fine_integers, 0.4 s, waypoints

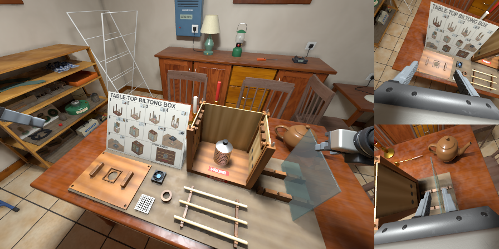R 418 -401 274, 55 -13 -82, -25 -97 -2, 28. L 360 398 405, 56 -10 -82, -18 -98 0, 90. Base. Camera 124 4 608, 76 3 -65, 5 -100 0
41824,-40126,27445,29160,-3828,9162,2843,36035,39791,40518,29365,-2598,9226,8975,0,0,0

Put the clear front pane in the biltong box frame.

41836,-40114,24091,29180,-3820,9175,2843,36060,39779,40538,29352,-2731,9201,8975,2,0,5
